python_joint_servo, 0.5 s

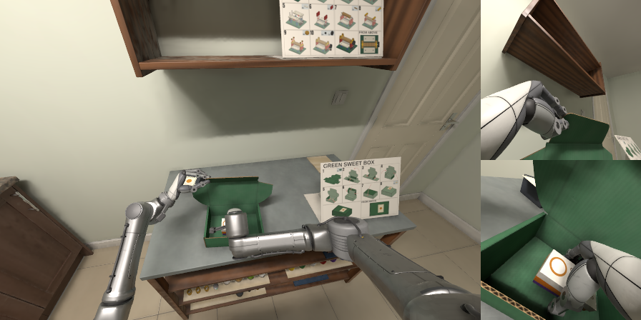R joints 48 24 -84 102 12 -81 95, 561 22 19, 0 0 -100, 100 3 0, 80, tips 11 7 135, 24 98 137, 6 108 136, -11 107 131. L joints 10 13 5 111 101 -45 -28, 614 120 278, 28 -94 -18, -60 -3 -80, 0, tips 17 -43 134, 25 -58 137, 5 -53 135, -11 -48 129. Torso joints 801. Base. Camera 139 -2 716, 81 -2 -59, -3 -100 0
right.servo_j([0.843, 0.421, -1.467, 1.777, 0.204, -1.417, 1.650])
right.gripper.move(0.080)
right.move_thumb(0.011, 0.007, 0.135)
right.move_index(0.024, 0.098, 0.137)
right.move_middle(0.006, 0.108, 0.136)
right.move_ring(-0.011, 0.107, 0.131)
left.servo_j([0.176, 0.222, 0.085, 1.943, 1.764, -0.780, -0.482])
left.gripper.move(0.000)
left.move_thumb(0.017, -0.043, 0.134)
left.move_index(0.025, -0.058, 0.137)
left.move_middle(0.005, -0.053, 0.135)
left.move_ring(-0.011, -0.048, 0.129)
torso.move(0.801)
base.move(0.000, 0.000, 0.000)

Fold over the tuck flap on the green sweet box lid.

right.servo_j([0.838, 0.419, -1.472, 1.761, 0.200, -1.404, 1.651])
right.gripper.move(0.087)
right.move_thumb(0.009, 0.001, 0.134)
right.move_index(0.024, 0.103, 0.136)
right.move_middle(0.006, 0.108, 0.135)
left.servo_j([0.191, 0.193, 0.158, 1.737, 2.172, -1.024, -1.156])
left.move_thumb(0.020, -0.081, 0.113)
left.move_index(0.018, -0.026, 0.120)
left.move_middle(0.005, -0.045, 0.130)
left.move_ring(-0.011, -0.046, 0.128)
